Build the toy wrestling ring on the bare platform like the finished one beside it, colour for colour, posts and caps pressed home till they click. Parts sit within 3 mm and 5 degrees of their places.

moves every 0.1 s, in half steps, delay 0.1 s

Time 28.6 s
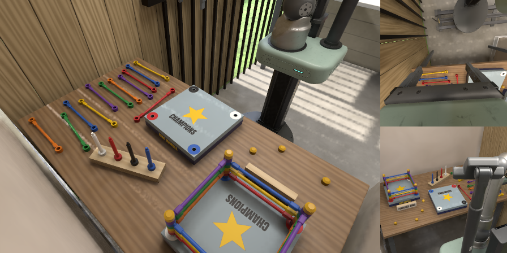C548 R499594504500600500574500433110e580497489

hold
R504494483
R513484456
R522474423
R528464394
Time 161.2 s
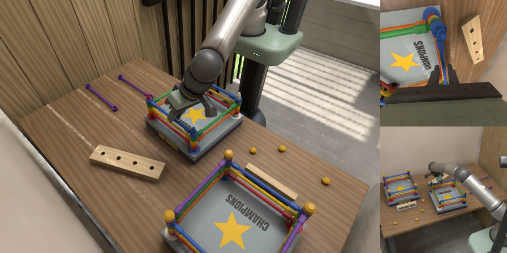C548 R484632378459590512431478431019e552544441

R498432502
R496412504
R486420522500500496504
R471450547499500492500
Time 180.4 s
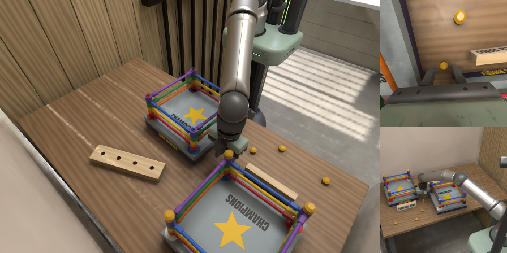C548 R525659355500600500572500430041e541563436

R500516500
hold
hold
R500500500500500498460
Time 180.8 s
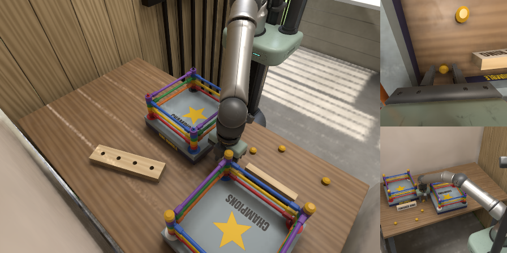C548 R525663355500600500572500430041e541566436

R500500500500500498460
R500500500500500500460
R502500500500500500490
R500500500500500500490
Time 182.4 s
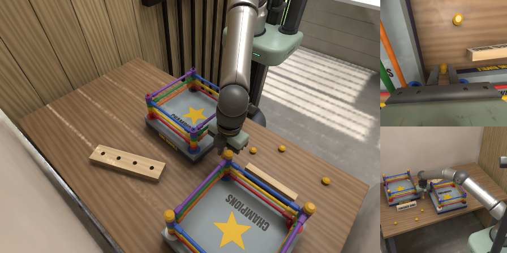C548 R524651355500600500572500430021e541560437

R468386518
R462384518502498500500
R458384521
R458382521
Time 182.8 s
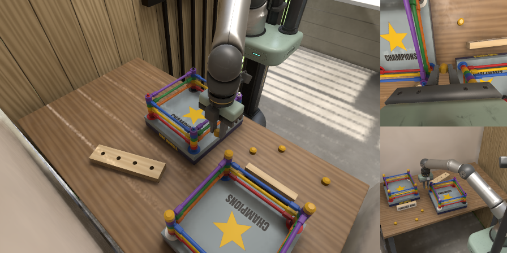C548 R517625359500600500573500431021e538547444

R458384521500498500500
R458386519
R458402519
R459432515502498500500
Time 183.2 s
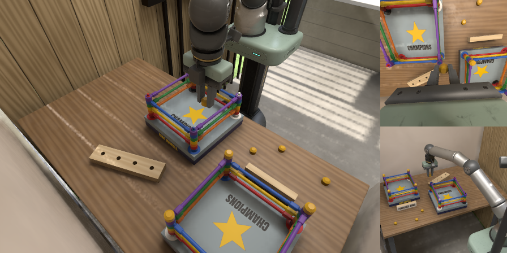C548 R507600364500600499573499432021e536539449

R468502502
R479570490
R488608483500500500500
R492612483
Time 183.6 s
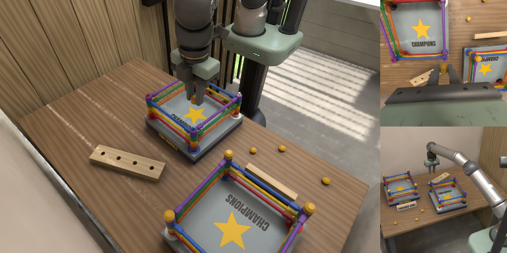C548 R501604363501600501574500433021e533543448

R495590489e485534490
R499560492
R500528498
hold
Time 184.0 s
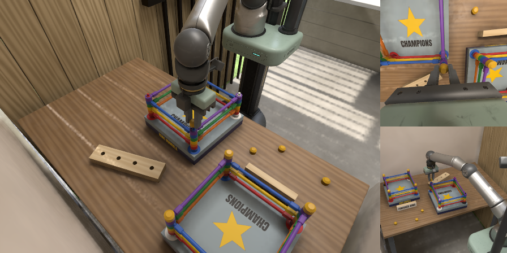C548 R501621361501600500574500433021e530550446

hold
hold
R500502500
R500506500
R500510500
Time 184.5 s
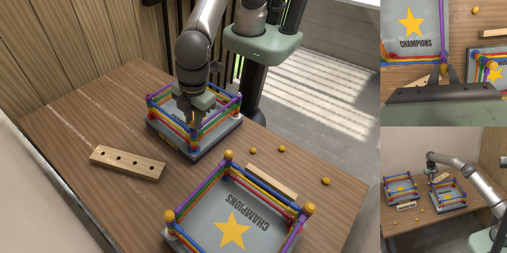C548 R500622361501600500574500433021e530550446

R500510500
R500510500
R500510500
R500510500
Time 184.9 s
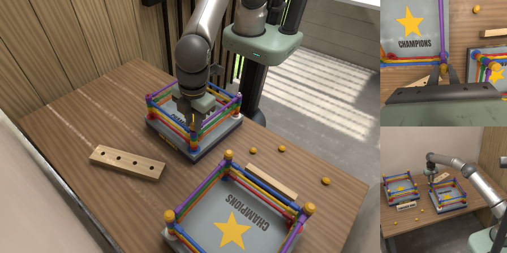C548 R500624361501600500574500433021e530551445

R500510500
R500510500
R500512500
R500516500500500500500
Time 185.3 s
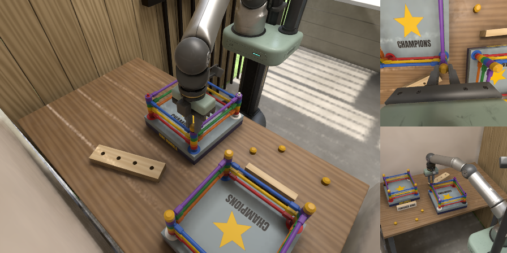C548 R500625361500600500574499433021e530552445

R500520500
R500524500
R500526500
hold
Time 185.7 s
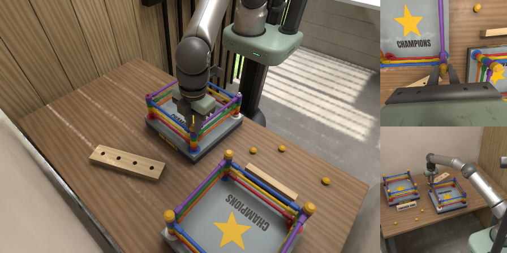C548 R500626361500600499574499433021e530551445

hold
R500522500
R500512500
R500502500500500500520
R500500500500500500500
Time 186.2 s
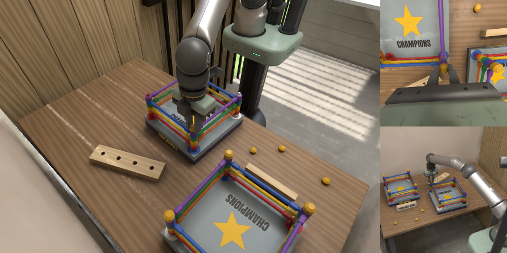C548 R501626361500600499574499433022e530552445

hold
hold
R500496500
R500474500
R500452500
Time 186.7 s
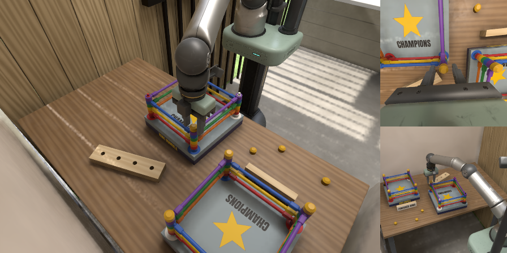C548 R501626361500600500574499433041e530551445

R502448500
R508460501
R535484504500498500500
R563512507500496500500
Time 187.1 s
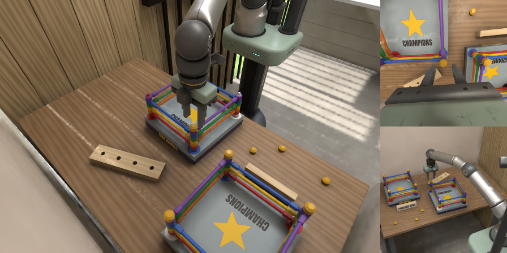C548 R501616361500600499574499433041e531548446

R587542508502494500500
R602562511502494500500
R610570512500494500500
R610570514500494500500
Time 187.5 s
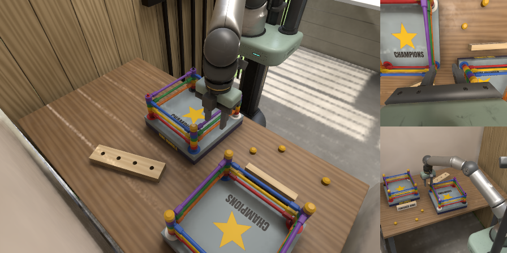C548 R519624363500600500577500436041e538540448

R610570512500494500500
R606570510500494500500
R583574509500494500500
R555576508500496500500
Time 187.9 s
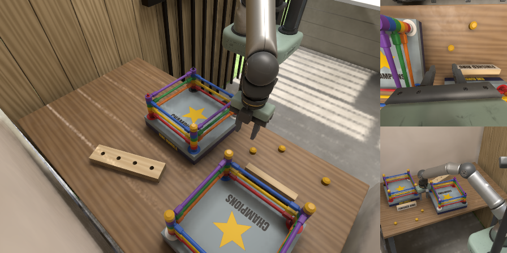C548 R541637365500600500579500439041e548539446

R527570505
R510558501
R502534498
R500510500
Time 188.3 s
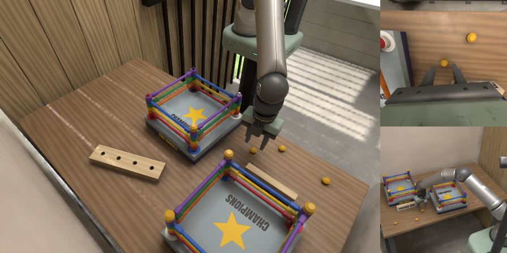C548 R551654367500600500581500441041e551545441

hold
hold
R498514498
R500528498
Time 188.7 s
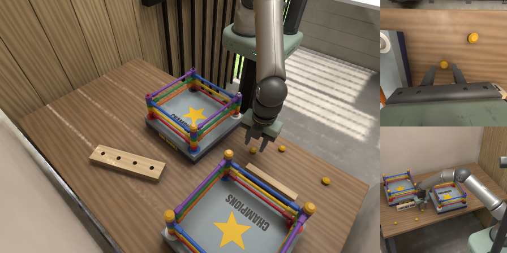C548 R551656367500600500581500441041e551545441

R500534498
R500528500
R500516502
R500504500
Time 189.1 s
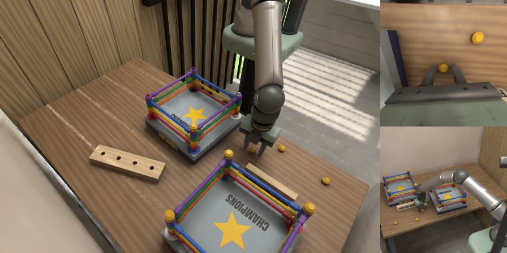C548 R551662367500600500581500441041e551549439

hold
R500500500500498500460
R500500500500498500460
R500500500500500500470
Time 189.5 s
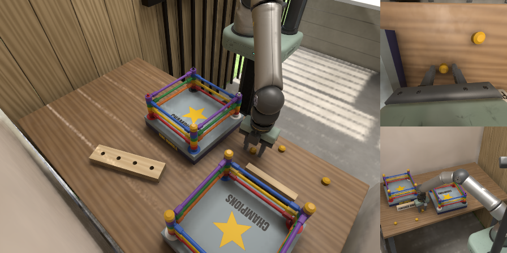C548 R551663367500600500581500441030e551550439

hold
hold
hold
R500476500
R500446500
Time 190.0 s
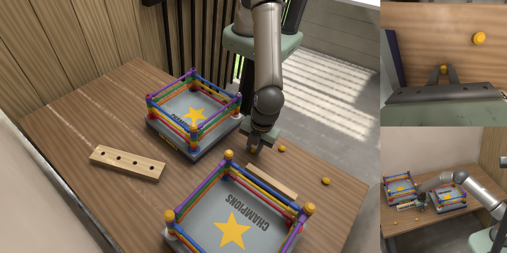C548 R551662367500600500581500441021e551550439

R498414502
R497396506
R491388523500502500500e491430547
R483394546502506500500
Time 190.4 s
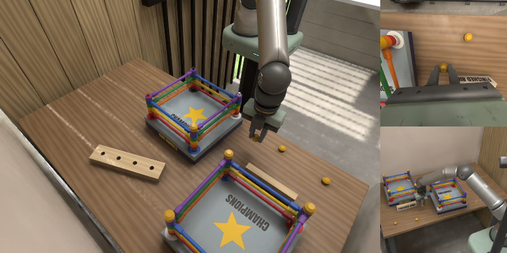C548 R550642368500600500581500441021e551539444

R474410569502508500500
R469426586500508500500
R464438595500508500500
R464446595502508498500
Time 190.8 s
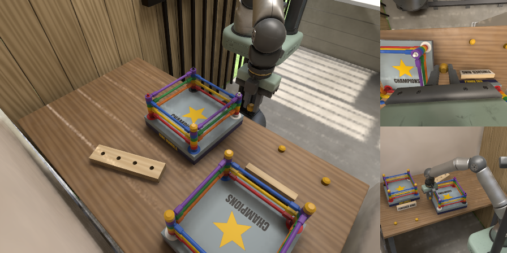C548 R544623384500600499577500437021e549521460

R472464578502508500500
R480486553502506500500
R491514525
R497532508
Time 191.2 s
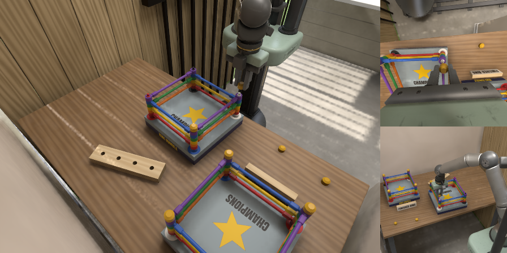C548 R539617399500600500574500433021e549511474

R500526500
hold
hold
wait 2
R500504500
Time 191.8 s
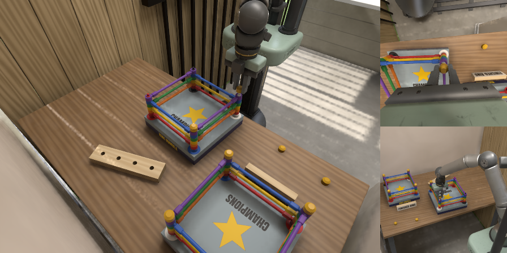C548 R539621399500600500574500433021e548512473

R500510500
R500512502
R500510500
R500510500
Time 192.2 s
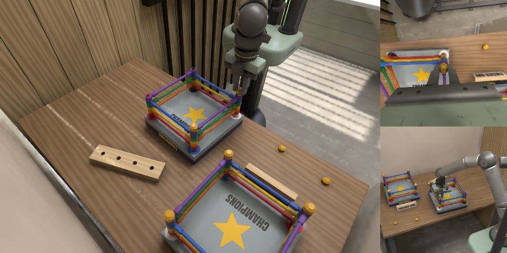C548 R539623399500600500574500433021e548512472

R500512500
R500516500
R500512500
R500510500
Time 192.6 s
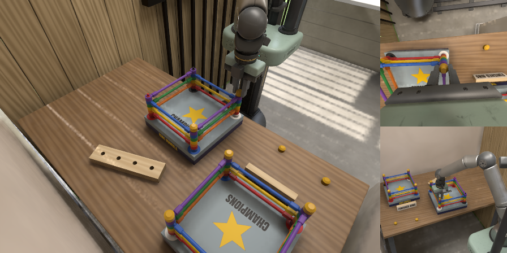C548 R539625399500600500574500433021e548513471

R500514500
R500518500
R500522500
R498524500
hold
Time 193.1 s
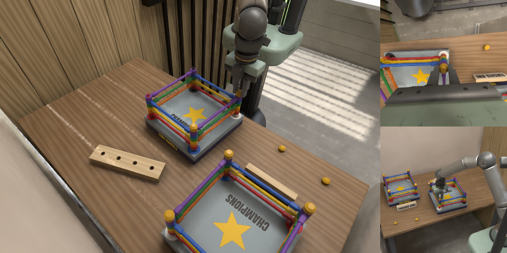C548 R539626399500600500574500433021e548513471

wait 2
R500510500
R500500500500500500520
R500498500
hold
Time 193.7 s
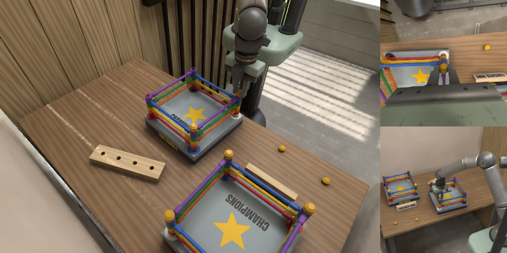C548 R539626399500600500574500433033e548513471

hold
R500494500
R500474500
R500454500
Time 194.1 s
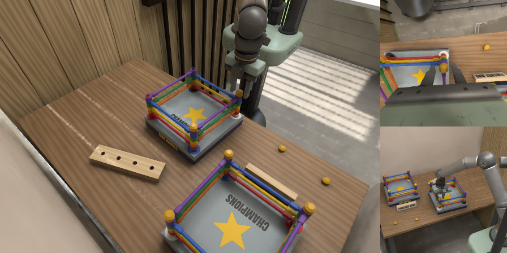C548 R539625399500600500574500433041e548513471

R502450500
R507458493
R526480477
R550502458
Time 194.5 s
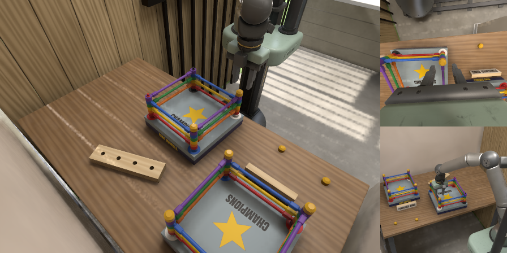C548 R540615398500600499574500433041e550510475

R572530440
R587548428
R592556423
R590558426500500500500
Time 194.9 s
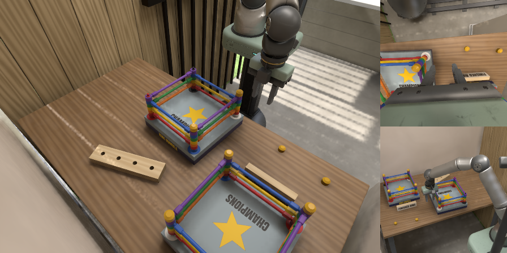C548 R557622384500600500574500433041e554516464

R585568430
R576580437
R550594458
R522602479
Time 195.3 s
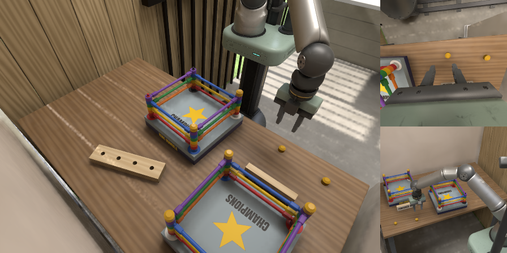C548 R575638370500600501574500433041e562532448

R505590493
R502566498
R498534500
hold
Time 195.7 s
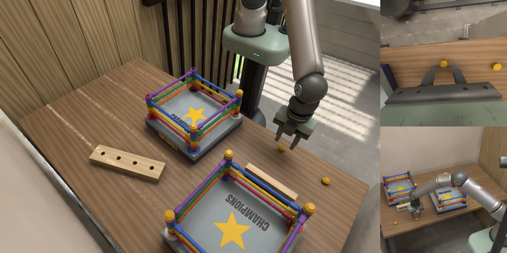C548 R576654368500600500574500433041e565543441

hold
R500500500
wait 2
R500514500
R500528500
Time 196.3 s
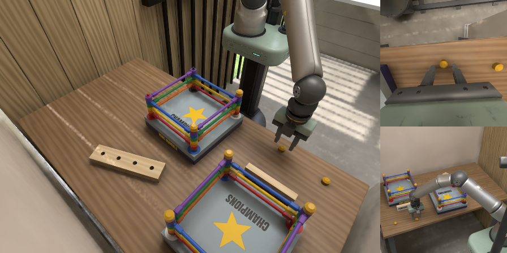C548 R576656368500600500574500433041e565544440

R500534500
R500530500
R500518500
hold
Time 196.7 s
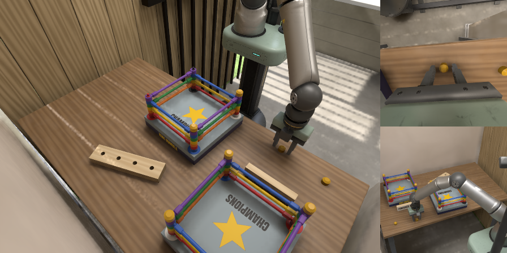C548 R576662368500600500574500433041e565547438

hold
R500500500500500500460
R500500500500500500460
R500500500500500500460
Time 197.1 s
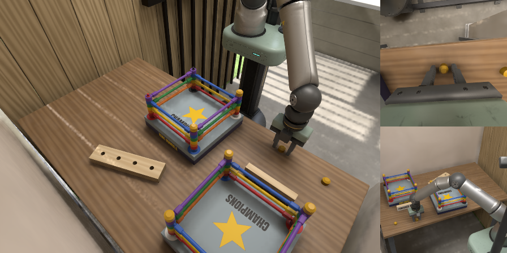C548 R576663368500600500574500433024e565548438

hold
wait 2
R500472500
R500440500e492464519
R500406500e491448529
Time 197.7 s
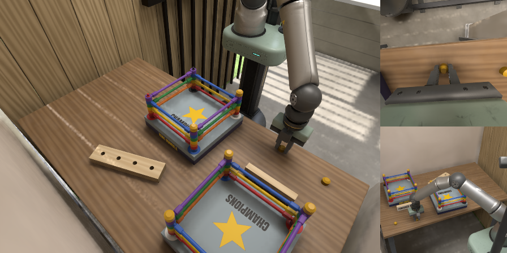C548 R576661368500600500574500433021e565546439

R498384500e494440537
R500372502
R496374504
R478390521
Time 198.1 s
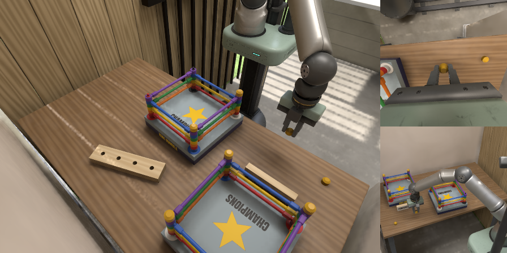C548 R576636368500600500574500433021e563534447

R456410541
R431446564
R414476578
R405492587
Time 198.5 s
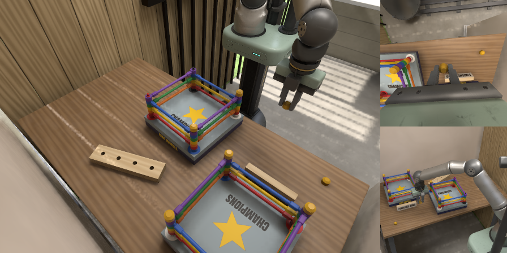C548 R567617377500600500574500433021e559520459

R405496587
R405498587
R403498589
R403498589
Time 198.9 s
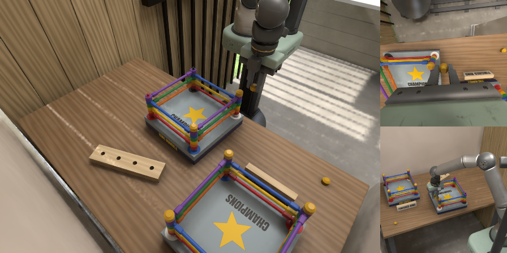C548 R546616396500600500574500433021e552510473

R405498587
R405498587
R405498587
R405498587
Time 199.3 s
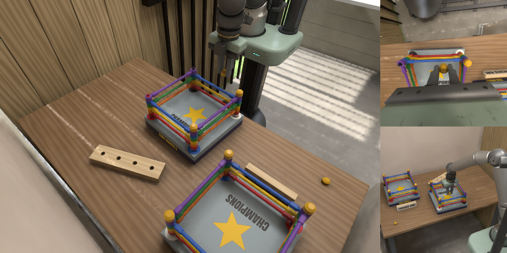C548 R527615413500600500574500433021e547505486

R407498585
R421504571
R441514553
R469528530
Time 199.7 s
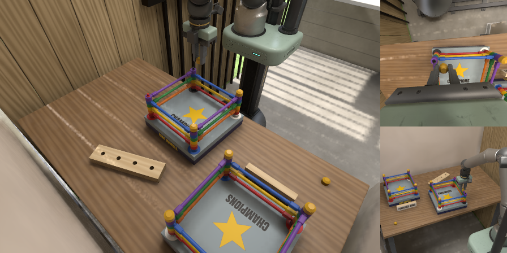C548 R505616434500600500574500433021e543502495

R491536511
R500526500
hold
hold
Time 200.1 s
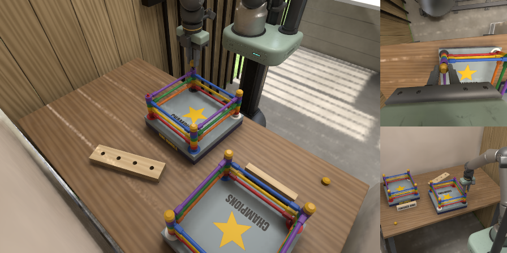C548 R501622437500600500574500433021e540504493

hold
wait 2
R500502498
R502508498
R502510500
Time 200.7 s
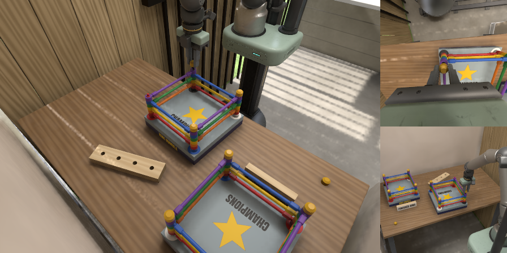C548 R501622437500600500574500433021e540504493

R500510500
R500510500
R500512500
R500512500
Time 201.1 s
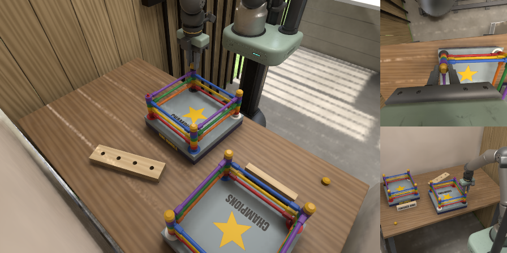C548 R501624437500600500574500433021e539504492

R500510500
R500508500
R500512500
R500516500
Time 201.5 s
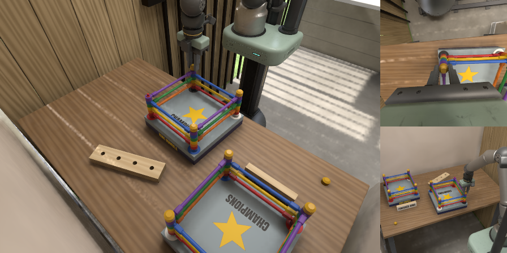C548 R501626437500600500574500433021e538505491

R500520500
R500524500
hold
hold
